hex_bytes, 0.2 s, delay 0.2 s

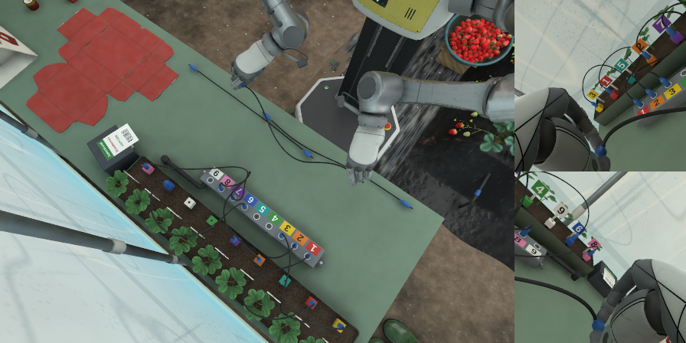R -76 825 558, -36 93 6, -78 -26 -58, 2, tips 17 37 122, 19 61 124, 7 49 67, -11 47 60. L 235 811 259, 17 93 -34, 39 25 88, 0, tips 18 -40 122, 19 -64 123, 7 -49 67, -11 -46 60. Base. Camera 1817, -3 95 32, 100 3 0

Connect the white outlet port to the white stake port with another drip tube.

8B79D8735830957869FFF80D84D7DA80F7C07CE8008008008008008009CD6257487BD94679AFFF8007CD7D980282B7D8800800800800800800800800800
